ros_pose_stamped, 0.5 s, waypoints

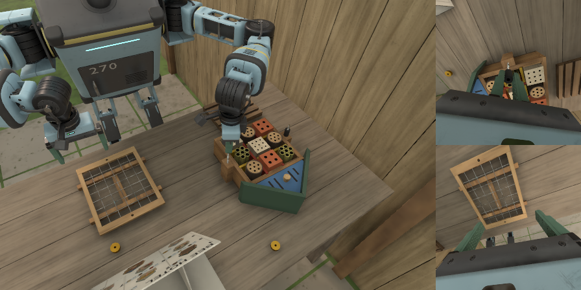R 437 -182 1000, 0 0 -100, 0 -100 0, 110. L 573 214 978, 0 1 -100, -91 42 0, 17. Base. Camera 1045 -68 1651, -56 29 -77, 43 90 2
right_pose: {position: {x: 0.4372, y: -0.1824, z: 0.9998}, orientation: {x: 1.000, y: 0.000, z: -0.001, w: 0.000}}
right_gripper: {position: 0.1100}
left_pose: {position: {x: 0.5728, y: 0.2136, z: 0.9775}, orientation: {x: -0.536, y: 0.844, z: 0.003, w: 0.004}}
left_gripper: {position: 0.0172}
base: {forward: 0.0000, left: 0.0000, turn_left: 0.000}

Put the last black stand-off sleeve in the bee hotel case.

right_pose: {position: {x: 0.4368, y: -0.1828, z: 0.9994}, orientation: {x: 1.000, y: 0.000, z: 0.000, w: 0.000}}
left_pose: {position: {x: 0.5728, y: 0.2136, z: 0.9655}, orientation: {x: -0.536, y: 0.844, z: 0.002, w: 0.004}}
left_gripper: {position: 0.0103}
base: {forward: 0.0008, left: 0.0003, turn_left: 0.000}
